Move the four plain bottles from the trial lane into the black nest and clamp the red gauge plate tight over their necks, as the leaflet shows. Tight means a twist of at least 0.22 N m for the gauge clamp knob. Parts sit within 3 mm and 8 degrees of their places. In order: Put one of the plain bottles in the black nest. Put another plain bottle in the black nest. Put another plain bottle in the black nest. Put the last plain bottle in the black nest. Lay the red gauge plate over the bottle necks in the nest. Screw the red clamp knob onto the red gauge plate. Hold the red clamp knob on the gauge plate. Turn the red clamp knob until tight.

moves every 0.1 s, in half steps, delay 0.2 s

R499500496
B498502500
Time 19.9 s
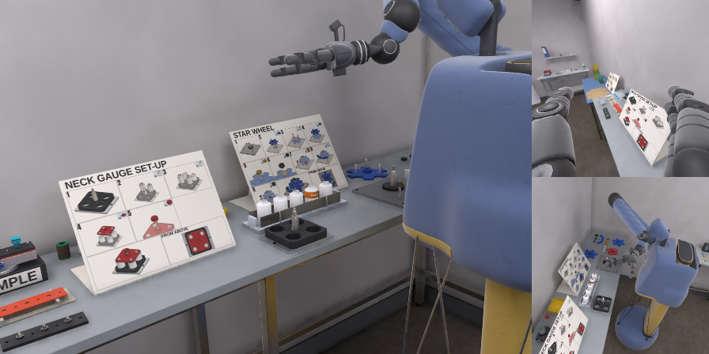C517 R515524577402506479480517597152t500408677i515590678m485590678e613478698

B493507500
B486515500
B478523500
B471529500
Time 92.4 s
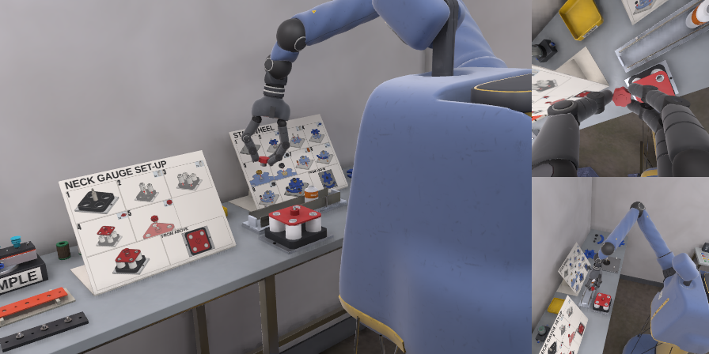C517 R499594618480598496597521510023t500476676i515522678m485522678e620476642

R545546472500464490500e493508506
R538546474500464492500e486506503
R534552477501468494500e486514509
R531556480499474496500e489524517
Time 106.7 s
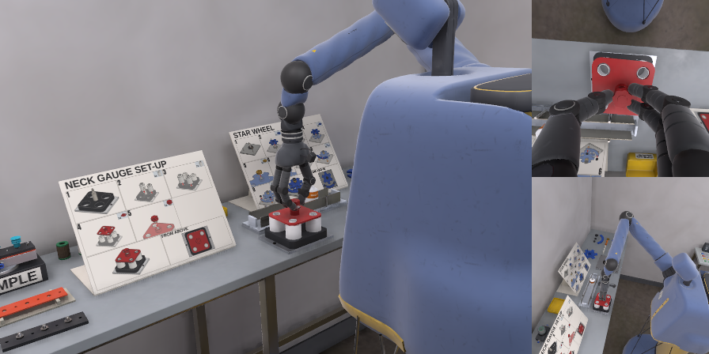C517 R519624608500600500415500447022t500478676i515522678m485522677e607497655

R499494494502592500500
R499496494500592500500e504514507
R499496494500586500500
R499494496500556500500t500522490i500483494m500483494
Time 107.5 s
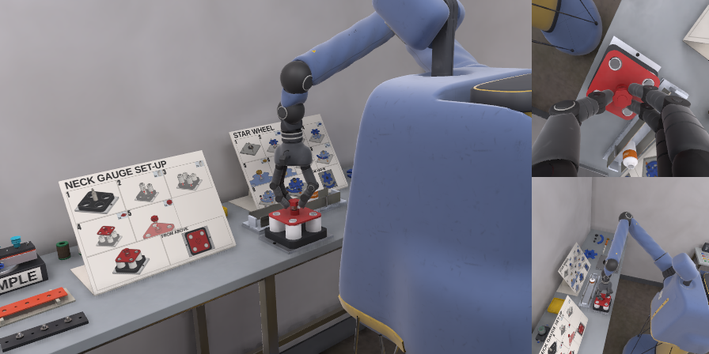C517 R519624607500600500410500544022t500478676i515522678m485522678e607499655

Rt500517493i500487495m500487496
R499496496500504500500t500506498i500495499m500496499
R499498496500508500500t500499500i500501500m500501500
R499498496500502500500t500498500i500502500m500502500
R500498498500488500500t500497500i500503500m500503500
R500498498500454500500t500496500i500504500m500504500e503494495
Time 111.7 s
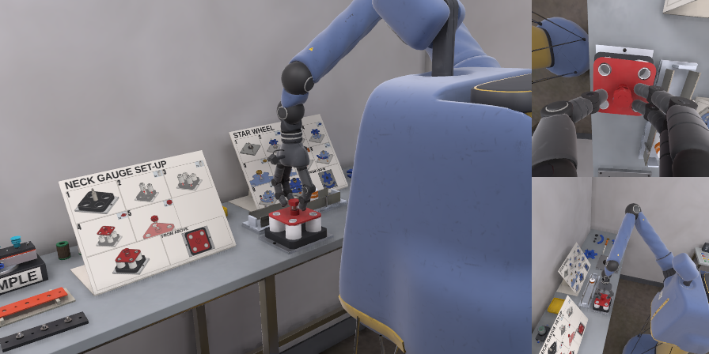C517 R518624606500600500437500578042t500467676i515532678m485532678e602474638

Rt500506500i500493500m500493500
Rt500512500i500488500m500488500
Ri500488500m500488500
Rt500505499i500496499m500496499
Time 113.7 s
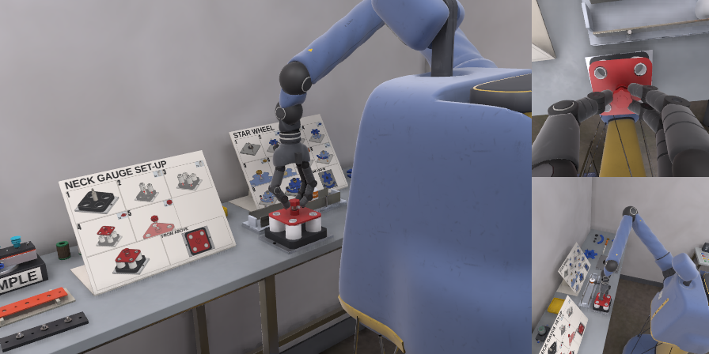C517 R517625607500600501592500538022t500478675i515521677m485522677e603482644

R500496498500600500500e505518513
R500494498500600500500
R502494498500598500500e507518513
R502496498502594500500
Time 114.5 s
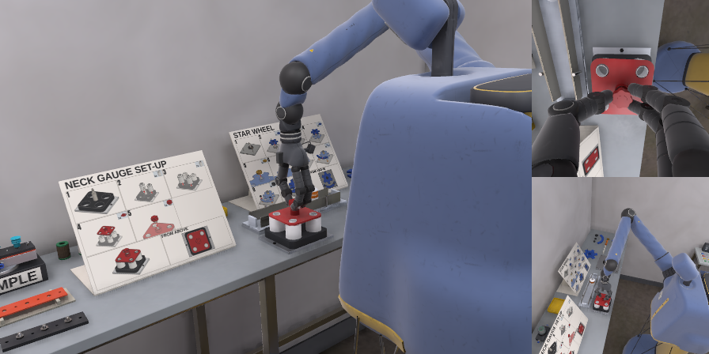C517 R518625608500600500549500413022t500478675i515521677m485522677e605488649

R501494496500596500500e506516511
R501494496500596500500
R501496496502594500500e506514509
R501494496502594500500
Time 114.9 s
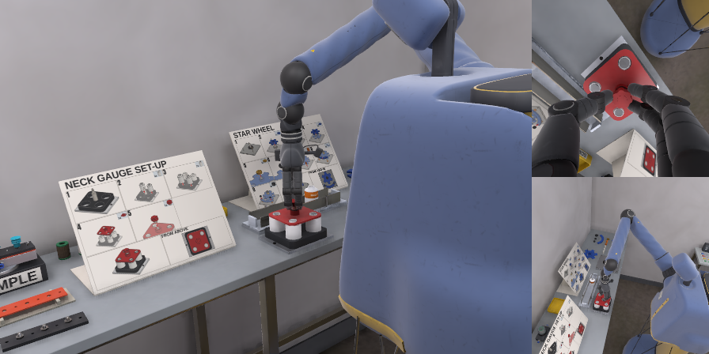C517 R518625608500600500479500402022t500478675i515521677m485522677e606491651

R499494496500594500500e506514509
R499496496500594500500
R499494496500594500500e504514507
R499494496500594500500
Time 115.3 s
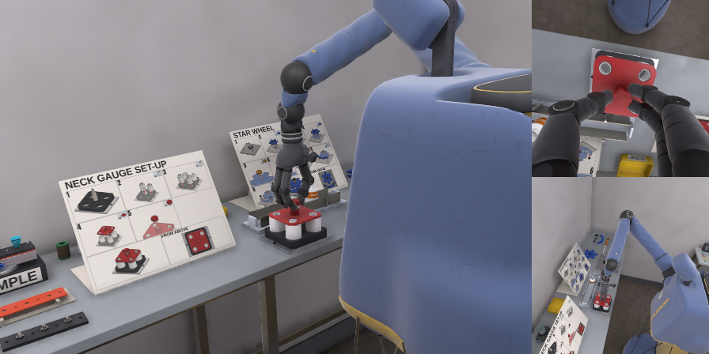C517 R519625608500600500421500439022t500478675i515521677m485522677e607494653

R499494494502596500500e504514507
R499494496502594500500
R499494494500594500500e504512507
R499494496500570500500
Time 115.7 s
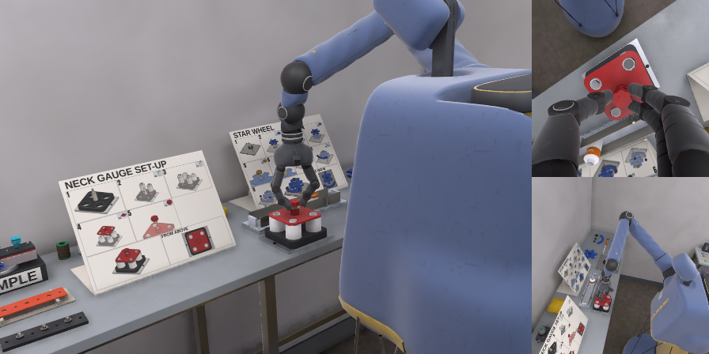C517 R519625607500600500400500506022t500478675i515521677m485522677e607497654

R499494496500532500500
hold
Rt500517493i500487495m500485495
Rt500515495i500488496m500487496
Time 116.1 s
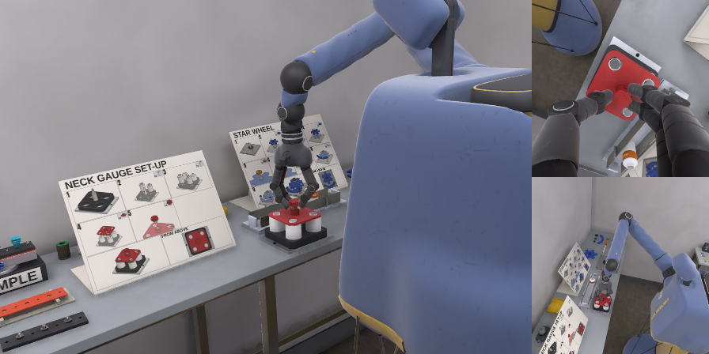C517 R519625607500600500410500544022t500478675i515521677m485522677e607499655

hold
Rt500516494
R502492498
hold
Rt500517493i500486495m500485495
Rt500519492i500484494m500483494
Rt500522490i500482493m500481493
R500492498502502500500t500517493i500487495m500486495
R500494498502506500500t500505499i500496499m500496499
R500494498500508500500t500499500i500501500m500501500
R502494498500502500500t500498500i500502500m500503500
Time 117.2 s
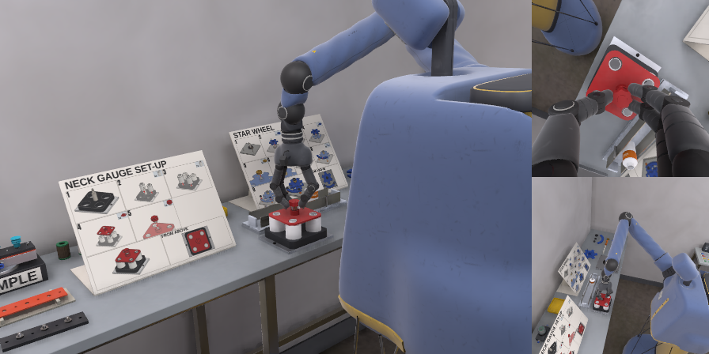C517 R519625607500600500410500544022t500477676i515522678m485523678e607499655

R502496498500486500500t500497500i500503500m500503500
R500498498500450500500t500496500i500505500m500504500e501494496
R500498498500420500500t500492500i500508499m500507500
R500496498500408500500t500494500i500506500
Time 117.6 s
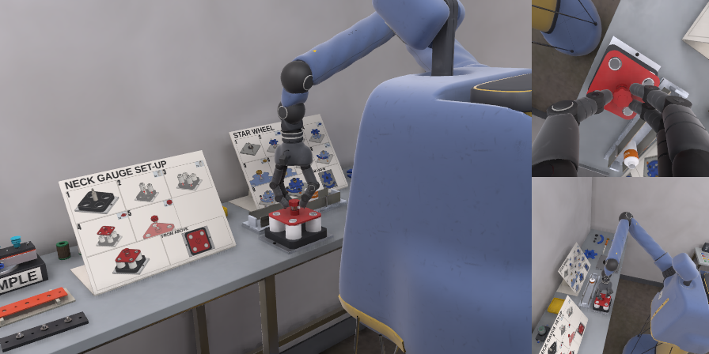C517 R519624607500600500410500543028t500475676i515525678m485526678e607499656

R500498500500406500500m500503500e501492496
R498498500500406500500m500501500
R498498500500406500500t500499500e501490494
R500498498500406500500
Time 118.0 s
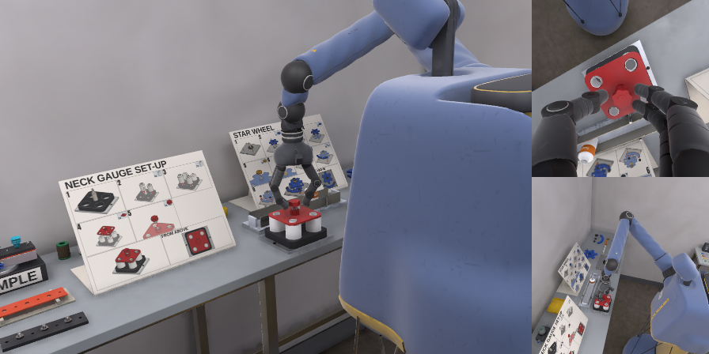C517 R519624607500600500402500480041t500468676i515532678m485532678e607496654

R500496498500406500500e501490494
R498496498500404500500
R498498498500406500500e496490493
R498498498500406500500
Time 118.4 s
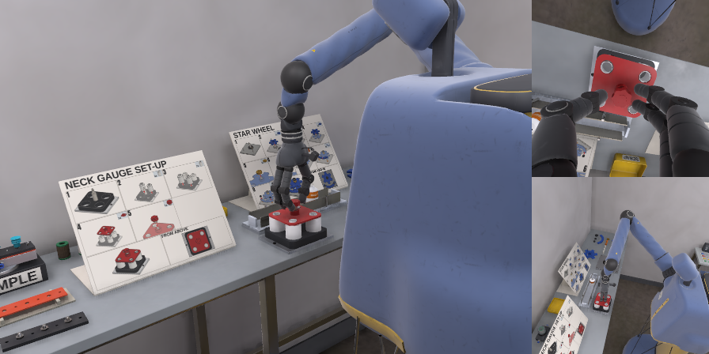C517 R519624608500600500438500421042t500467676i515532678m485532678e607493653

R497496496500406500500e498488492
R497496496500404500500
R497498496500406500500e496488493
R497498496500406500500
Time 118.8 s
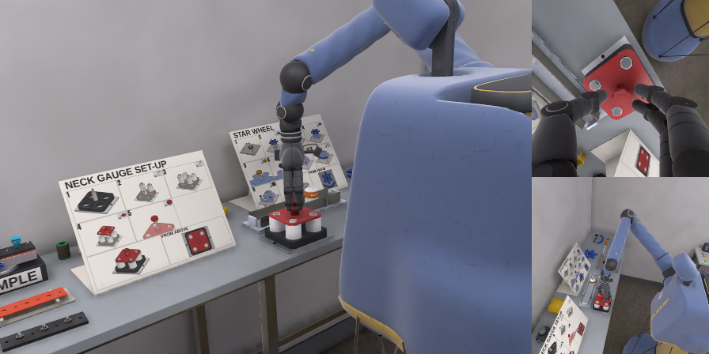C517 R518624608500600500505500400042t500467676i515532678m485532678e606491651

R497498496500406502500e498490492
R497498496500406502500
R499496494500406500500e498488492
R499496494500402500500
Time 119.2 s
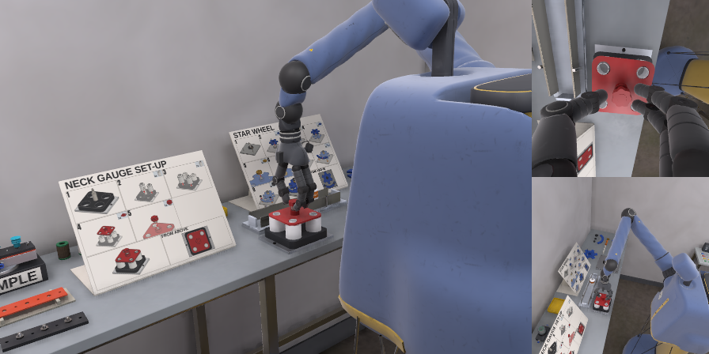C517 R518624608500600500569500427042t500467676i515532678m485532678e605487649

R499498494500402500500e496488493
R499498496500400500500
R499498496500402500500e498486490
R501498496500402500500
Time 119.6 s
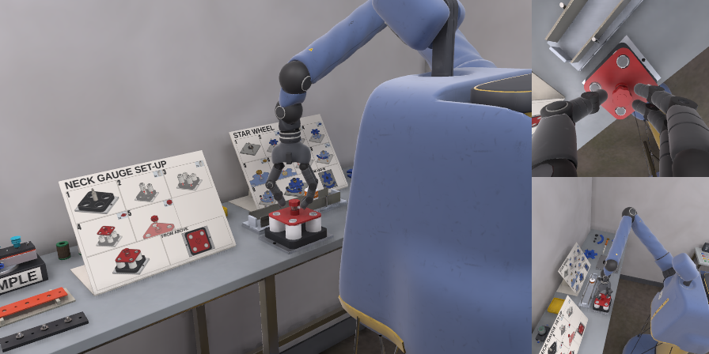C517 R517624607500600500600500492042t500467676i515532678m485532678e604484646

R501496494500402500500e500488490
R501496494500404500500
R501498496500406500500e500488492
R501498496498406500500
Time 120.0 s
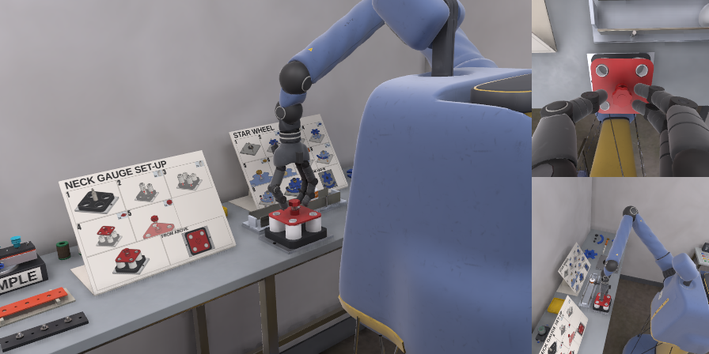C517 R517624607500600500579500561042t500467676i515532678m485532678e603481644

R501496496498406500500e500488492
R504498497500406500500
R504498497500406500500
R502498498500406500500e500488490
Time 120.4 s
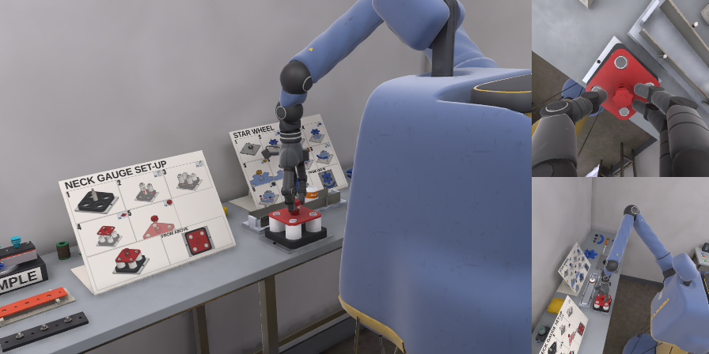C517 R518624606500600500520500598042t500467676i515532678m485532678e603478641

R502496500500406500500
R502496498500424500500
R500498498500462500500
R500498498500490500500
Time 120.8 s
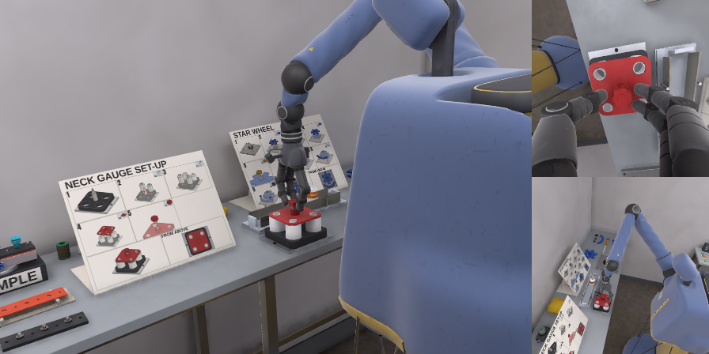C517 R519624607500600500451500587042t500467676i515532678m485532678e602474638

hold
hold
hold
hold
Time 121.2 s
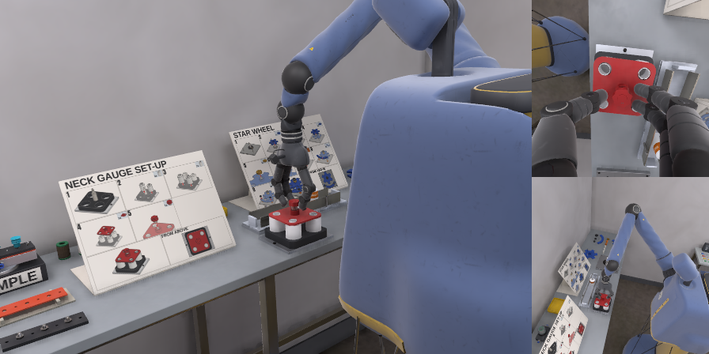C517 R519624607500600500437500578042t500467676i515532678m485532678e602474638

R500500498
R500502498
hold
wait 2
Rt500507500i500492500m500492500
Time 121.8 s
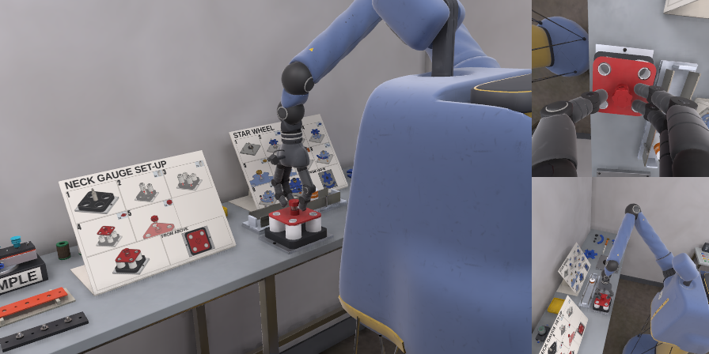C517 R519625607500600500437500578042t500467676i515532678m485532678e602474638

Rt500511500i500488500m500488500
Rt500511500i500488500m500488500
Rt500505499i500495499m500495499
Rt500511495i500491496m500490496
Rt500520491i500484493m500484493
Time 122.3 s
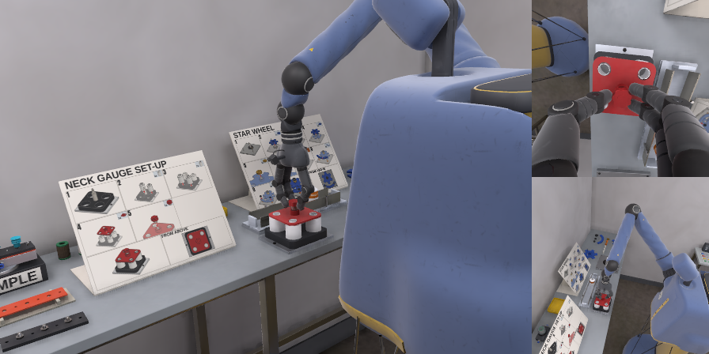C517 R519625607500600500437500578025t500475677i515523679m485523679e602474638

R499498496500518500500t500522490i500482493m500482493e500502500
R499496496500554500500t500522490
R497494496500582500500t500523490i500481493m500481493
R497496496500594500500e503516516
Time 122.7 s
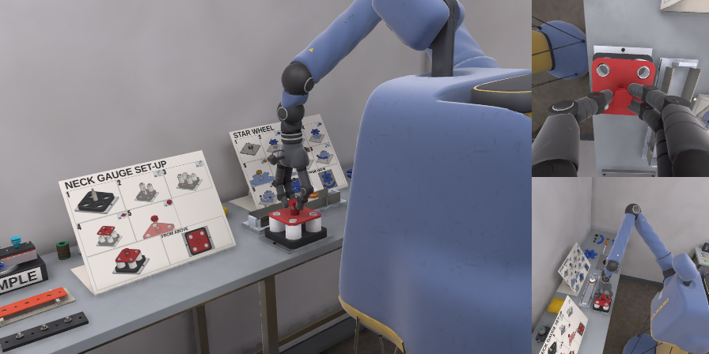C517 R519625607500600500445500584022t500477675i515522677m485522678e602474638

R497496496502596500500
R497494496502594500500
R497494496500594500500e507518515
R498496498500594500500
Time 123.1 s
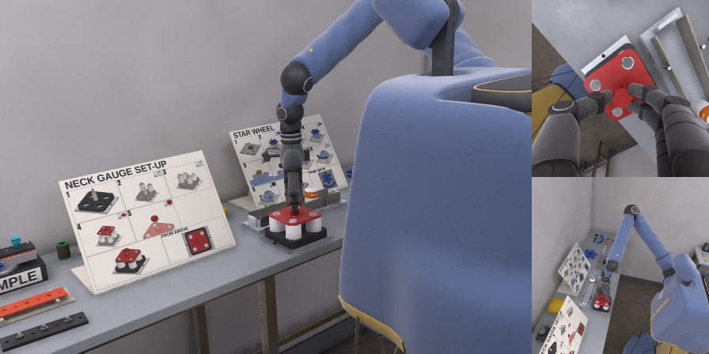C517 R518625607500600500512500599022t500477675i515522677m485522677e602477641

R498496498500596500500e505516513
R498494498500596500500
R498494498502598500500
R498496498502598500500e504516511
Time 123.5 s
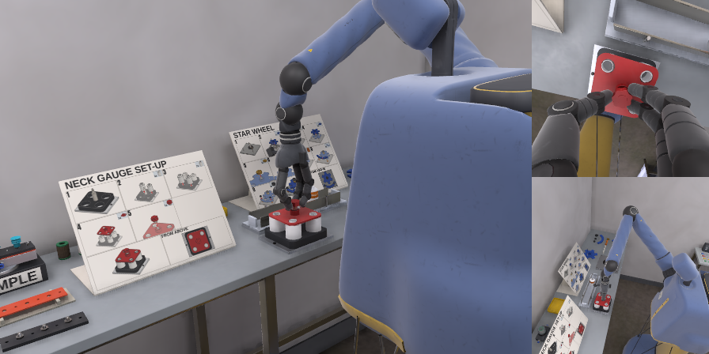C517 R518625607500600500574500568022t500477675i515522677m485522678e603480643

R500496498500598500500
R500494498500598500500e509518513
R500494500502600500500
R500494500502600500500e507516513
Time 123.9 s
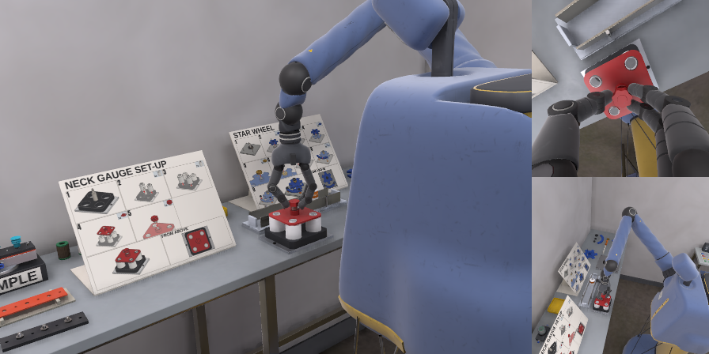C517 R517625607500600500600500501022t500477675i515522677m485522677e604484646

R500494498500596500500
R502494498500594500500e509516513
R502494498500596500500
R502494498502596500500e506514509
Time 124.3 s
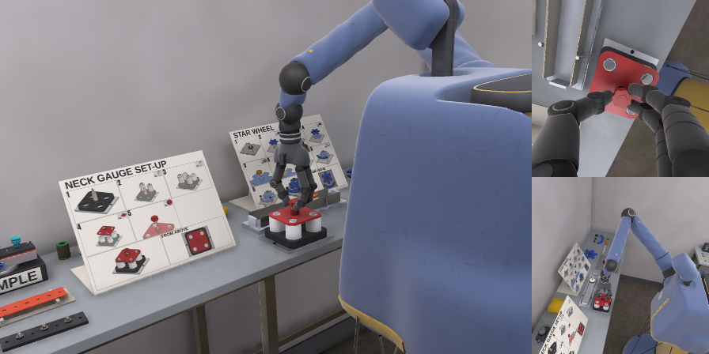C517 R518625608500600500575500434022t500477675i515522677m485522678e605488649

R502494498502594500500
R502494498500594500500e506514509
R502494498500596500500
R503494495500596500500e506514509
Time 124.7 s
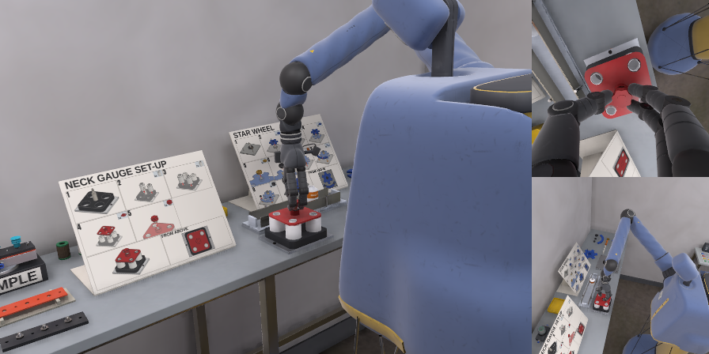C517 R518625608500600500514500401022t500477675i515522677m485522677e606491650

R503494495500594500500
R501494496500594500500e506516509
R501494496500594498500
R501494494502594498500e502512508
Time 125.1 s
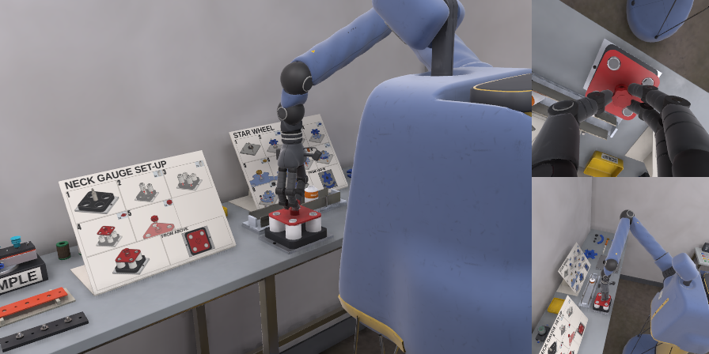C517 R518625608499600500445500416022t500477675i515522677m485522678e607493653

R501494494502596500500
R501494494500594500500e508514509
R501494494500594500500
R501494494500596500500e503512505
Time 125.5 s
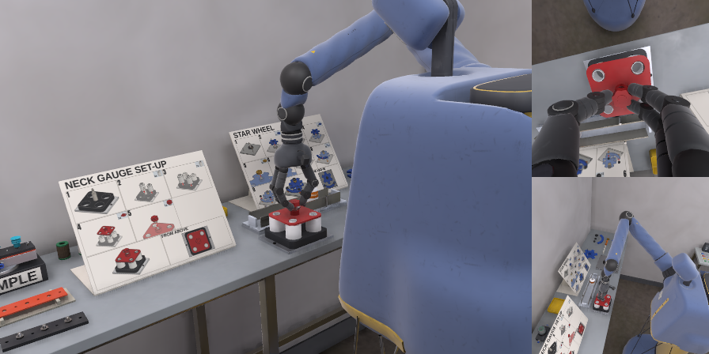C517 R519625607500600500404500472022t500477675i515522677m485522678e607496654

R499494494500594500500
R499494494500566500500
R499494496500528500500
hold
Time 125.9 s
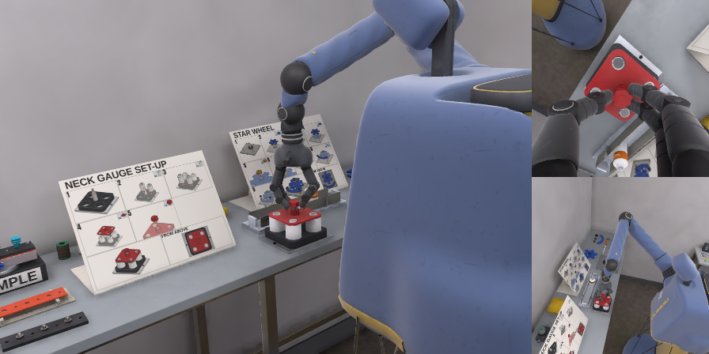C517 R519625607500600500408500539022t500477675i515522677m485522678e607499655

hold
hold
R499496496500504500500t500521492i500483494m500483494
R499496496500508500500t500510497i500492498m500492498
R499496496500502500500t500499500i500501500m500501500
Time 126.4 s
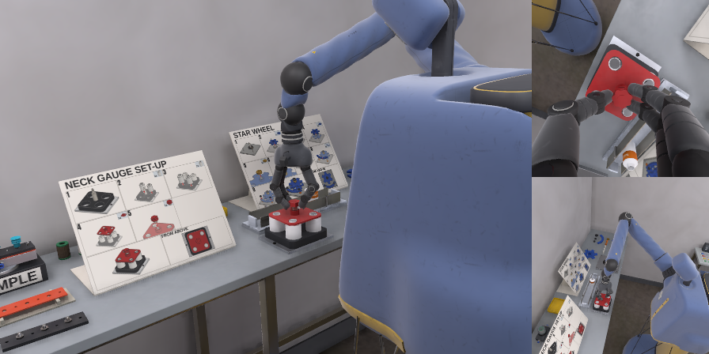C517 R519625607500600500410500544022t500477675i515522677m485522678e607499656

R501496496500488500500t500498500i500502500m500502500
R502496498500456500500t500497500i500503500m500503500e501492494
R500498498500422500500t500497500i500503500m500503500
R500498498500406500500t500494500i500507500m500507500
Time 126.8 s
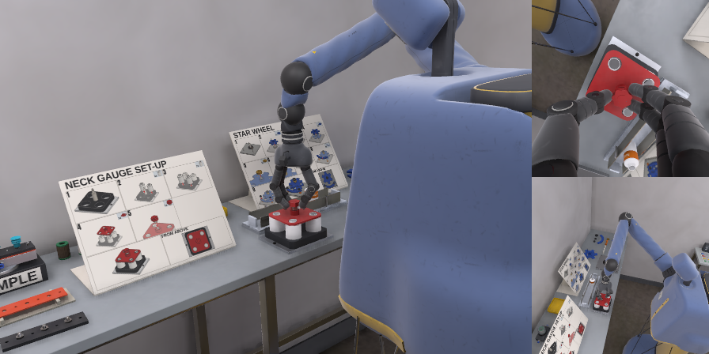C517 R519625607499600500410500544026t500475676i515524678m485524678e607500656

R500498500500404500500e501490494
R500496502500406500500t500495501
R498496500500406500500
R498498498500406500500e499492494
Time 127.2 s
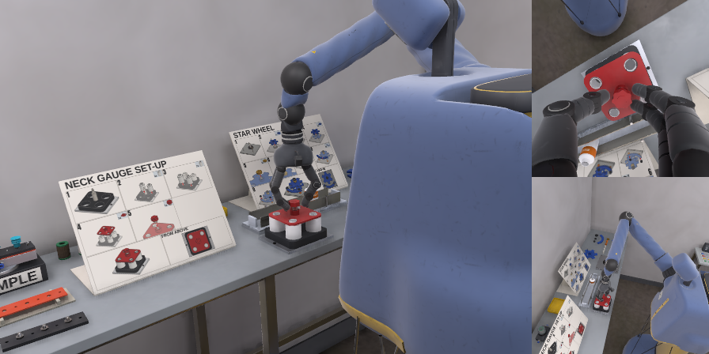C517 R519625607500600500402500482037t500470676i515530678m485530678e607497654

R498498498500406500500
R498496498500406500500e499488494
R498498498500406500500
R498498498500404500500e498488492
